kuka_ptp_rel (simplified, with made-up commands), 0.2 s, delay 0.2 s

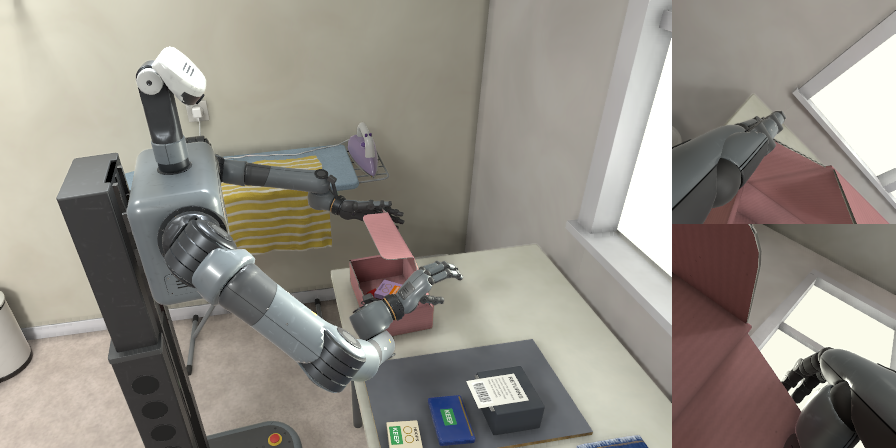R joints 44 44 -89 84 -68 -72 138, 625 -80 212, 92 11 -37, 37 6 93, 70, tips 13 3 123, 27 89 125, 6 90 125, -16 90 121. L joints -1 60 -15 100 132 -26 16, 557 253 203, 18 -97 -14, -95 -21 24, 29, tips 59 -103 74, 33 -143 96, 6 -154 100, -22 -149 92. Torso joints 715. Base. Camera 159 -996 1034, 18 83 -53, 97 -24 -5

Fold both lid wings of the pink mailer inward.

R: GRIP(70.1)
R: SET_thumb({thumb_x 1.2, thumb_y 0.4, thumb_z -0.3})
L: PTP_REL {A1 -0.01, A2 -0.05, A3 0.01, A4 -0.05, A5 0.00, A6 -0.04, A7 -0.05}
L: GRIP(28.1)
L: SET_middle({middle_x 0.0, middle_y 0.5, middle_z 1.1})
L: SET_ring({ring_x 0.7, ring_y 1.7, ring_z 1.5})
